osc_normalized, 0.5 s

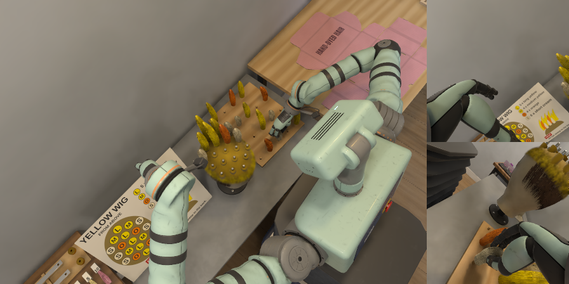R 359 -184 83, 1 4 -100, 31 95 4, 13, tips 13 29 103, 20 54 105, 5 56 104. L 419 274 540, 0 0 -100, -100 0 0, 81, tips 13 10 103, 18 -89 104, 3 -90 105. Base. Camera 93 340 1302, 34 -26 -91, -78 -61 -12

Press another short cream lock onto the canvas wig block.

[0.031, 0.139, 0.653, -0.003, 0.009, 0.107, 1.00, 0.000, 0.000, 0.000, 0.000, 0.000, 0.000, 0.000, 0.000, 0.000, 0.000, 0.000, 0.000, 0.000, 0.000, 0.000, -1.00, 0.000, 0.000, 0.000, 0.000, 0.000, 0.000, 0.000, 0.000, 0.000, 0.000, 0.000, 0.000]
